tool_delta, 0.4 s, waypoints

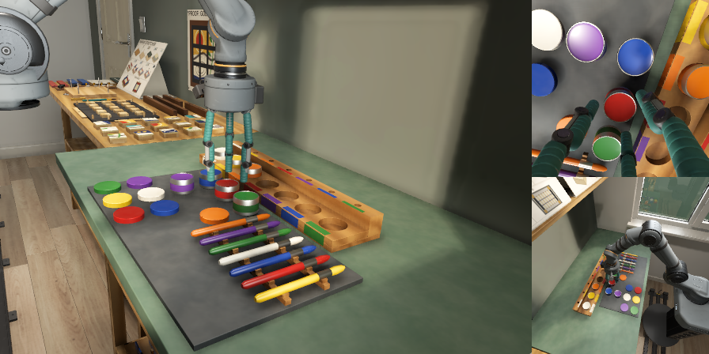R -65 290 818, 0 100 1, -4 -1 100, 62. Base. Camera 1158, 2 34 94, 100 -5 0

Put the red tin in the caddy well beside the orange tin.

R500500527500501499500
